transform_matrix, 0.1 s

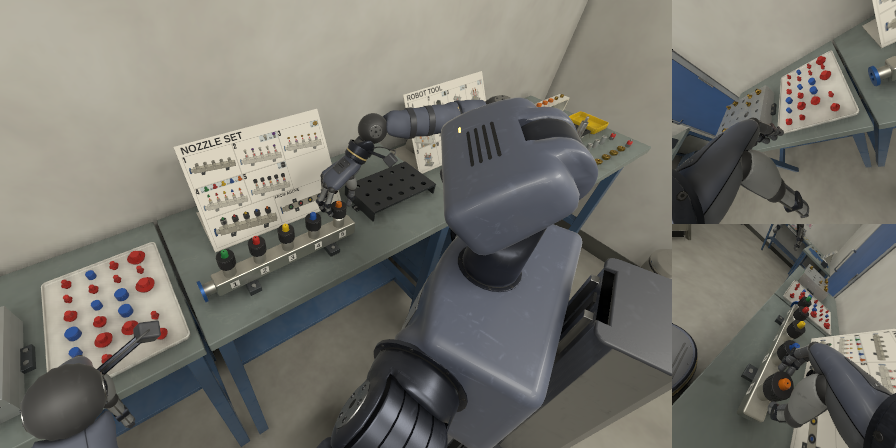R 445 -240 128, 0 0 -100, 41 91 0, 48, tips 15 15 124, 24 78 125, 6 78 126, -10 40 66, -22 39 59. L 471 389 168, 0 0 -100, -100 0 0, 96, tips 15 12 123, 21 -106 124, 4 -106 125, -13 -107 122, -28 -104 102. Base. Camera 56 360 761, 39 -60 -70, -83 -56 1
right matrix: -0.911 0.412 -0.001 0.445 0.412 0.911 -0.004 -0.240 -0.001 -0.004 -1.000 0.128; gripper: 0.048; thumb: 0.015 0.015 0.124; index: 0.024 0.078 0.125; middle: 0.006 0.078 0.126; ring: -0.010 0.040 0.066; little: -0.022 0.039 0.059
left matrix: 0.001 -1.000 0.000 0.471 -1.000 -0.001 -0.001 0.389 0.001 0.000 -1.000 0.168; gripper: 0.096; thumb: 0.015 0.012 0.123; index: 0.021 -0.106 0.124; middle: 0.004 -0.106 0.125; ring: -0.013 -0.107 0.122; little: -0.028 -0.104 0.102
base: 0.000 0.000 0.000

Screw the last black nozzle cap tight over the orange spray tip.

right matrix: -1.000 0.000 0.000 0.445 0.000 1.000 -0.004 -0.240 0.000 -0.004 -1.000 0.127; gripper: 0.049; middle: 0.006 0.079 0.126; ring: -0.010 0.041 0.066; little: -0.021 0.039 0.059
left matrix: 0.000 -1.000 -0.001 0.470 -1.000 0.000 -0.001 0.389 0.001 0.001 -1.000 0.168
